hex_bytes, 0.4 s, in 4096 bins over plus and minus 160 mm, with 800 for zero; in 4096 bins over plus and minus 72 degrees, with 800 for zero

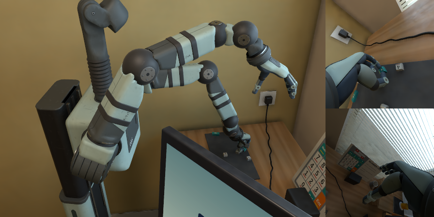R 291 501 802, 0 100 0, 99 0 -16, 81, tips 13 -10 103, 18 89 104, 3 90 105, -11 90 102. L 322 1028 1147, 2 100 0, -70 1 -71, 6, tips 15 -26 91, 15 -51 92, 6 -36 56, -8 -34 50. Base. Camera 1065, -3 56 83, 100 6 0

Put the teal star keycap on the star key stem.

800800800800800800000800800800800800800800800800800800800520B207697FD801603FFF8008008008008008008008007ED8007F97E0800800800
